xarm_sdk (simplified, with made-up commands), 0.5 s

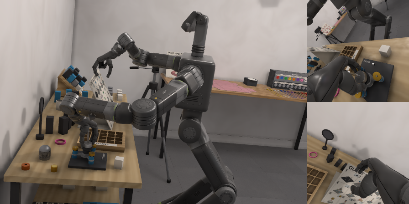R 484 -34 312, 0 0 -100, 100 3 0, 45, tips 15 17 124, 24 77 125, 7 77 126, -10 40 66, -21 40 59. L 414 376 90, 1 -1 -100, 44 90 0, 39, tips 16 -17 125, 24 -71 125, 6 -71 125, -11 -42 56, -22 -41 51. Base. Camera 40 1669 690, 8 -96 -27, -98 -12 14
right.set_servo_cartesian([483.7, -34.1, 312.0, 179.9, 0.1, 91.6])
right.set_gripper_position(398)
right.move_thumb(14.8, 17.0, 124.0)
right.move_index(23.7, 76.6, 125.3)
right.move_middle(6.7, 77.2, 125.6)
right.move_ring(-9.8, 40.2, 65.8)
right.move_little(-21.2, 39.5, 59.2)
left.set_servo_cartesian([413.6, 375.7, 89.8, -179.8, 0.5, 154.0])
left.set_gripper_position(344)
left.move_thumb(15.9, -17.4, 124.8)
left.move_index(24.0, -71.1, 125.4)
left.move_middle(6.3, -71.4, 124.9)
left.move_ring(-10.5, -42.4, 56.1)
left.move_little(-22.0, -41.5, 50.7)
base.move(0.0, 0.0, 0.0)

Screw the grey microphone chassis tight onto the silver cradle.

right.set_servo_cartesian([482.8, -33.3, 312.5, 179.9, 0.1, 91.6])
right.set_gripper_position(395)
right.move_thumb(14.2, 16.9, 124.5)
right.move_index(23.7, 76.8, 125.3)
right.move_middle(7.2, 77.4, 125.6)
right.move_ring(-9.9, 40.4, 65.3)
right.move_little(-20.9, 39.5, 59.3)
left.set_servo_cartesian([412.8, 376.9, 88.6, -180.0, 0.0, 211.4])
left.set_gripper_position(403)
left.move_thumb(16.9, -14.9, 124.6)
left.move_index(24.1, -75.7, 125.4)
left.move_middle(6.3, -75.9, 125.0)
left.move_ring(-10.6, -42.5, 57.5)
left.move_little(-21.8, -41.0, 52.7)
base.move(0.0, 0.1, 0.0)
